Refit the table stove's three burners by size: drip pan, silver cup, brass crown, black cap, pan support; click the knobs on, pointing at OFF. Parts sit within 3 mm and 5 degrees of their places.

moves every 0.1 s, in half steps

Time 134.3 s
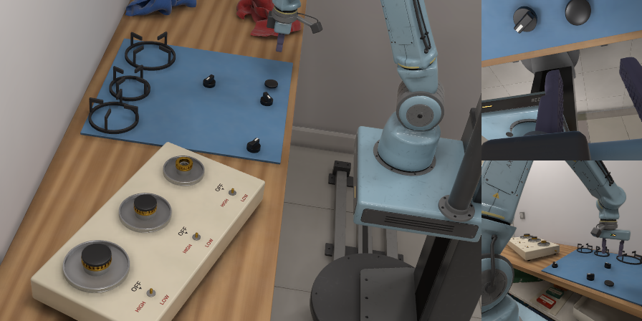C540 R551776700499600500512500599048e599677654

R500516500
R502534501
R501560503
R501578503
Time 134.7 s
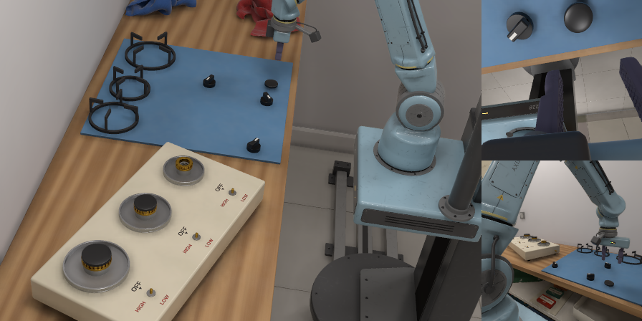C540 R551786700499600500512500599048e594679656

R502588501
R503584502
R502568501
R499548502
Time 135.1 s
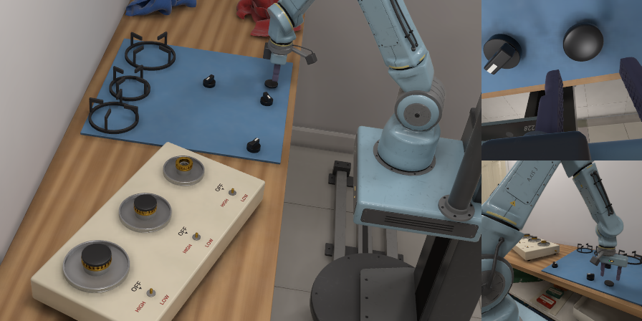C540 R551802700500600500512500599048e584685662

R502524501
hold
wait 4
R498500499
hold
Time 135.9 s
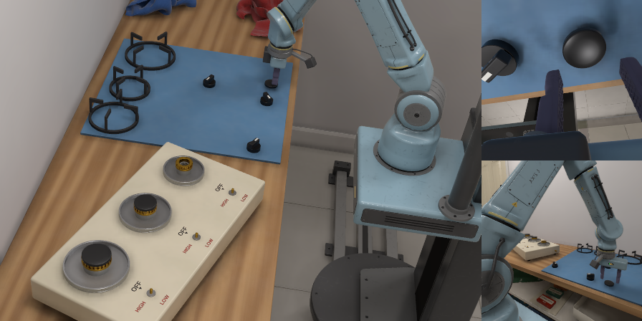C540 R551804700499600500512500599048e582687663

R499500497
hold
hold
hold
R492504502
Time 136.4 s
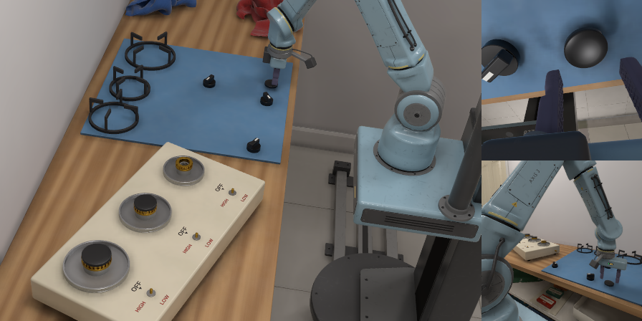C540 R551804700499600500512500599048e582687663

R483512504
R486520503
R494524501
R497520501
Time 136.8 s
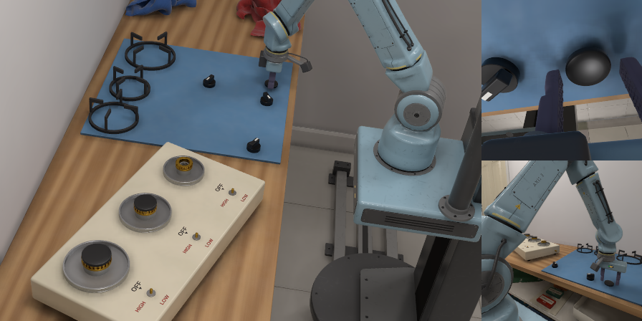C540 R549808701499600500512500599048e579689665

R499514502500500500495
R501508503
R501504506
hold
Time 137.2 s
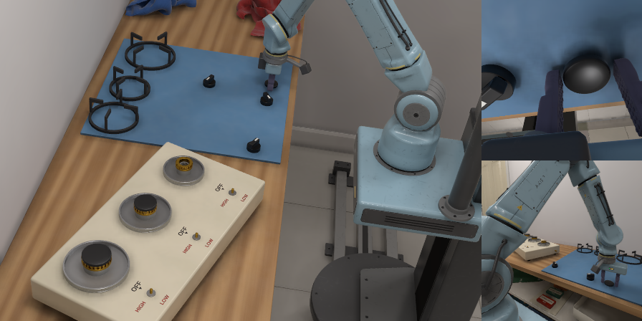C540 R549810701499600500512500599043e578691666

hold
R500500500500500500493
hold
hold
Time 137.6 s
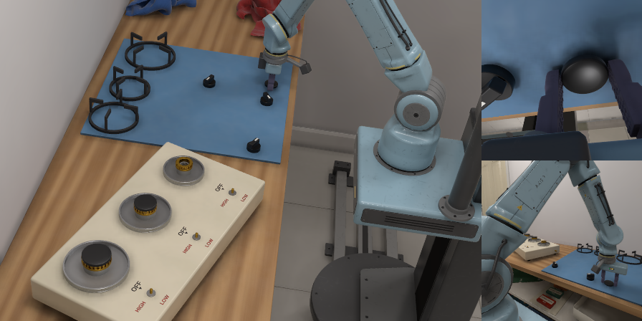C540 R549810701499600500512500599038e578691666

R500500500500500500496
hold
hold
R500496500
R499480497
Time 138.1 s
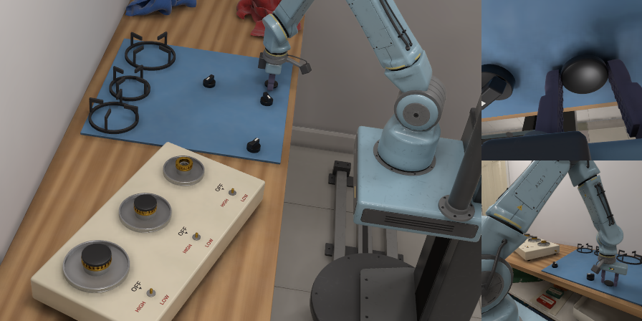C540 R549810701499600500512501599038e578691666

R497460493
R486446467
R471442438
R461448416
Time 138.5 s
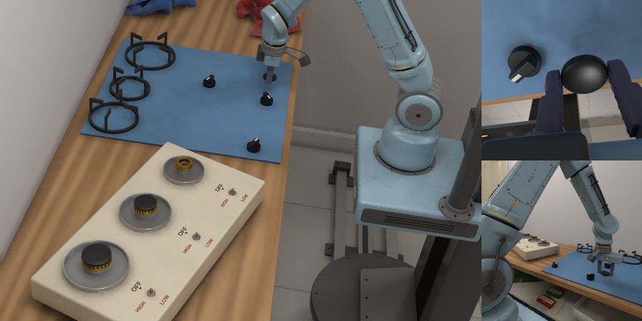C540 R545799694499600500512500599038e583685658

R458460409
R456466405
R455470403e506492439
R455474403e503496443
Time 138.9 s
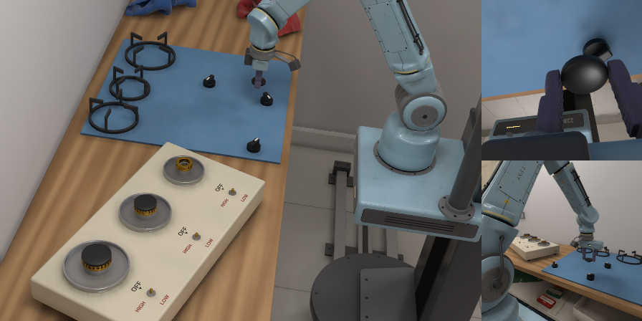C540 R536791674500600500512500599038e586682644

R454478402e502500449
R455480400e501504451
R455482400e497506453
R454482402e494508454
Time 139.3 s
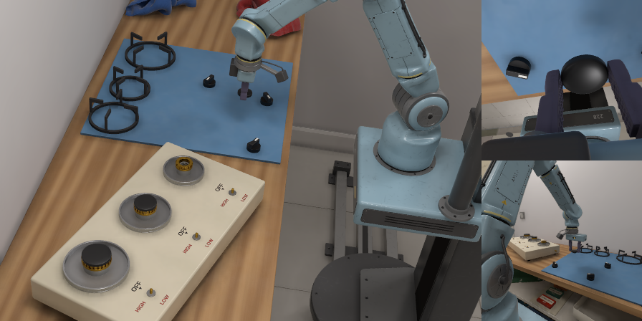C540 R526787652500600500512500599038e585683633

R454482402
R453484399
R455486403
R454488402
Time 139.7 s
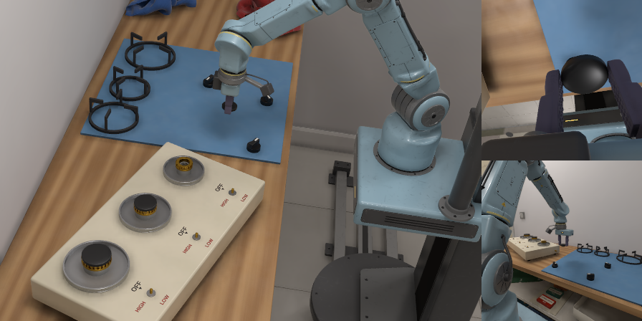C540 R516783631500600500512500599038e583686623

R453488399
R455490400
R455490400
R453492399
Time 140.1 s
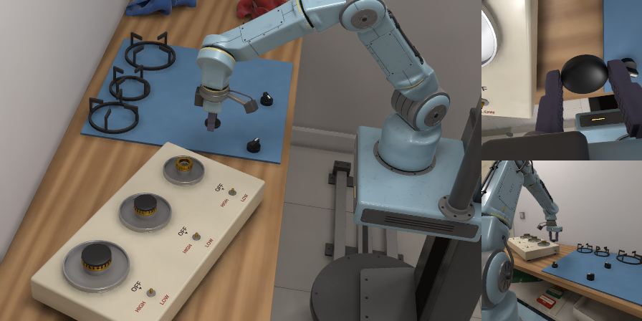C540 R505781609500600500512500599038e578692613

R454494402
R455496403e472548451
R458498409e473550454
R465504428e475544465
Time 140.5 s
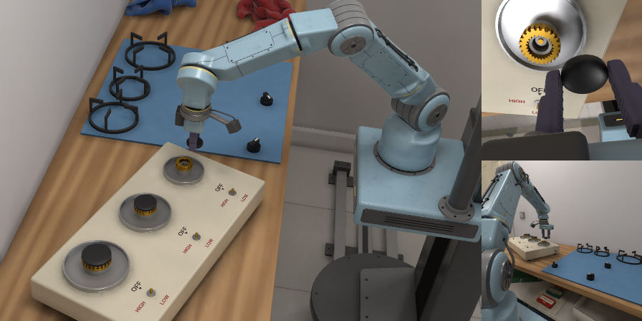C540 R496780588500600501512499599038e572702603

R476508449e479534477
R488506474497500501500e490518489
hold
hold
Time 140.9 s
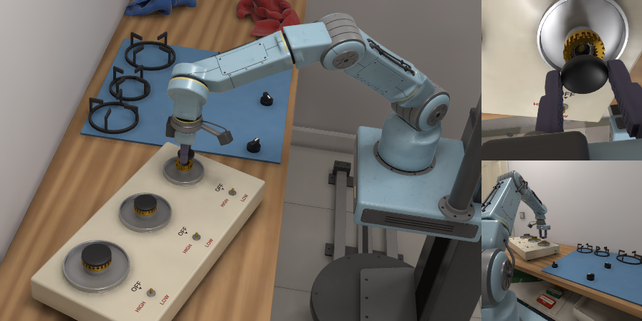C540 R492781581500600500512501599038e569707600

hold
R498508503
R496516507
R497522505
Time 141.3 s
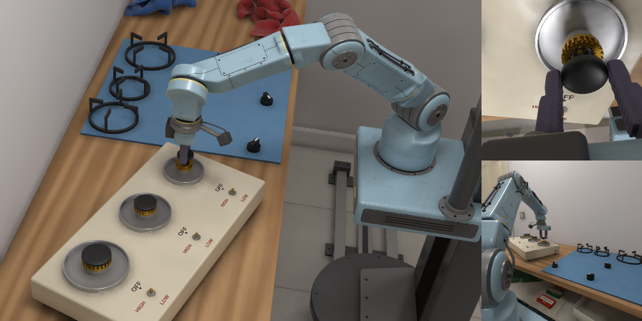C540 R492783582500600499512501599038e568708600

R499520502
R500516500
R500512500
R500506500
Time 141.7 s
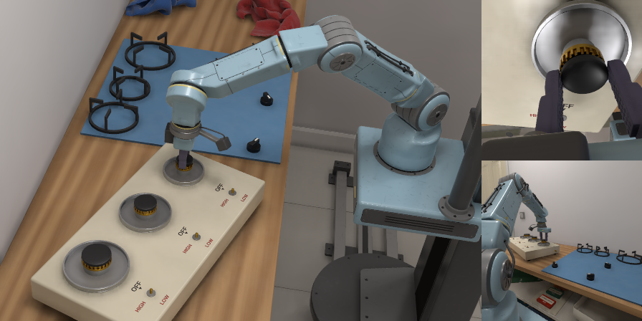C540 R492786582500600499512501599038e567709600

R500502500
hold
hold
R500500500500500500510
hold
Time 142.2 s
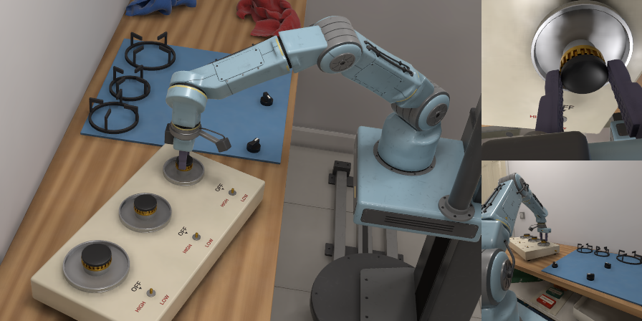C540 R492787582499600499512501599038e567709599

R500500500500500500509
hold
R499498497
R499494494
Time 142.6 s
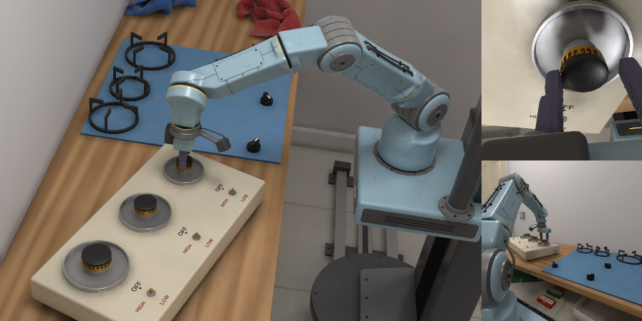C540 R491786582500600499512501599047e567709599

R500484496
R501470498
R498466518
R491472551501502503500
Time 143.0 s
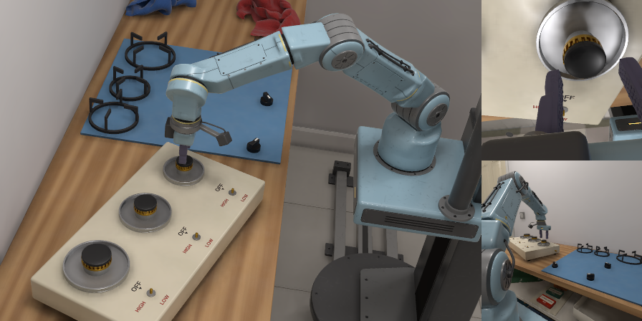C540 R491781582499600499512501599047e568707601

R487484584502504504476
R484494599501508506500
R483504605500510507500
R482506610502510508500
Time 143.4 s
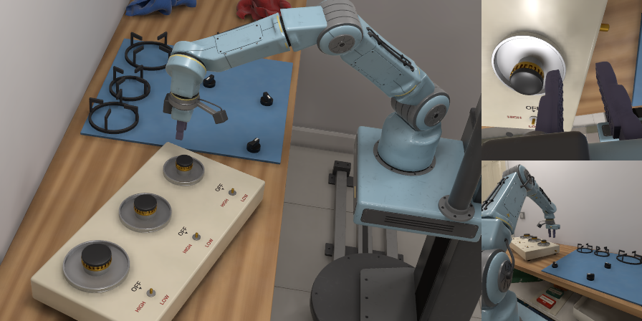C540 R488780603495600500517500599023e568703609

R482508610502510508500
R483510608502512508500
R481510611502512508500
R483510608504512509500
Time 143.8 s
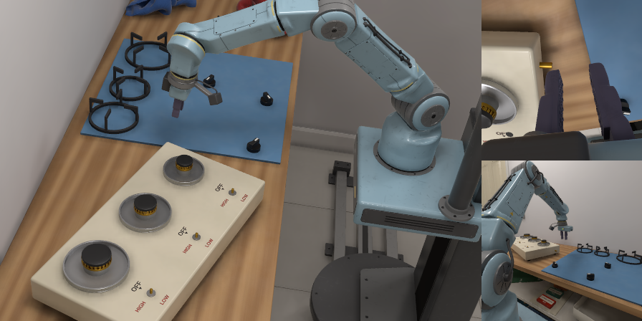C540 R484781626489599502525501597023e566701619

R483512608504512509500e487502535
R482512610504514509500
R481512607504512509500
R483514608504512509500
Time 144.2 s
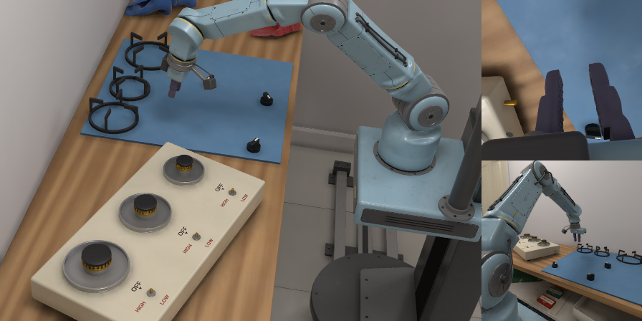C540 R481784650483598506534500594023e563702628

R483514605504512509500
R483512605504514509500
R482514610505514510500
R483514608505512510500
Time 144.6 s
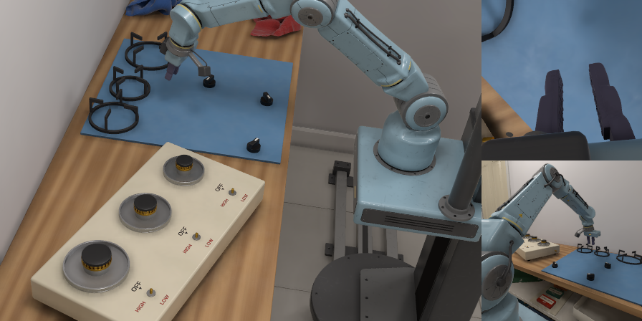C540 R477787674477597511543500590023e558705639

R482514610504512509500
R484514606505512508500
R483514605505510508500
R483516608505510508500
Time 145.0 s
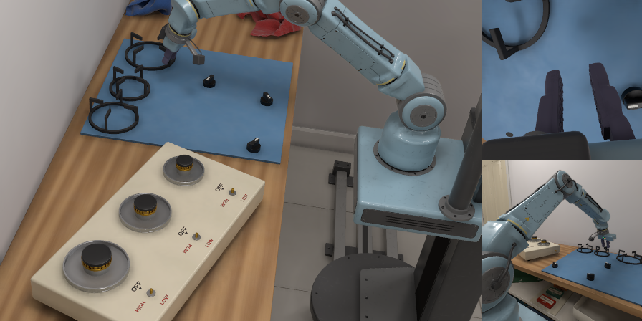C540 R473790697472595516551500586023e554711652

R484516606505510508500
R484516606505510508500
R487514591502508504500
R490510567501504503500
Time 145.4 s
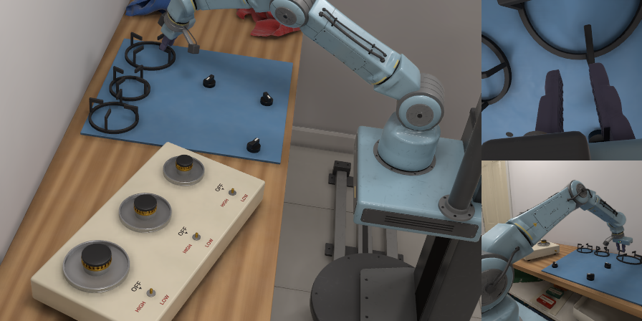C540 R470794720469593520557501583023e551721665

R493506541
R498502518
hold
hold
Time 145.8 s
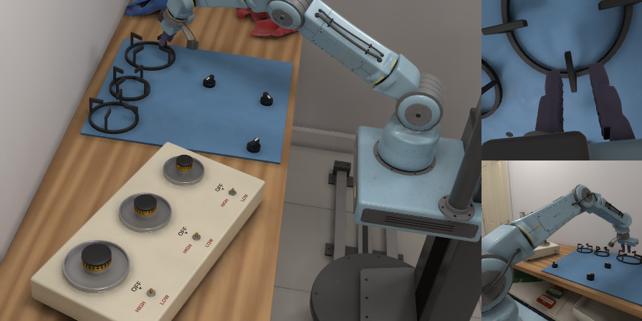C540 R470795725468593521557501582023e550724669

hold
R489506502
R481514504
R485526505
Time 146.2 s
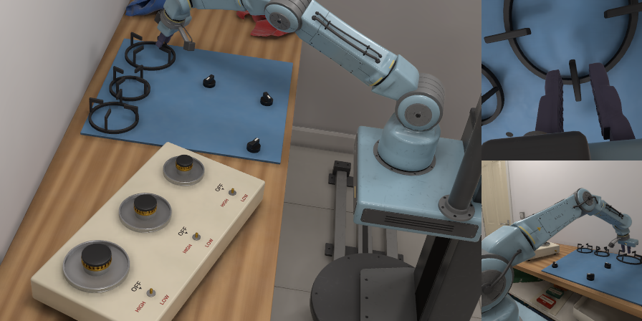C540 R467797726469593521557501582023e549727670

R493528503
R499524502
R500518500500500500487
R504510505
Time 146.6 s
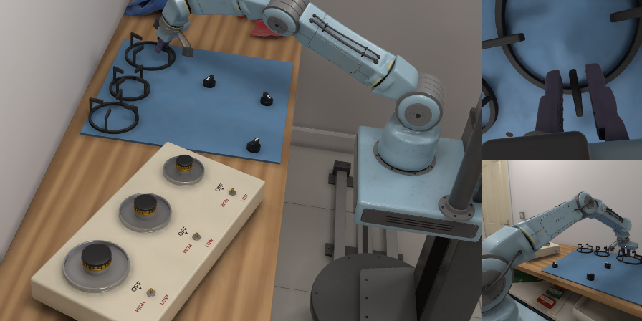C540 R467801726468593521557501582016e548730671

R506504509
hold
hold
R500500500500500500490
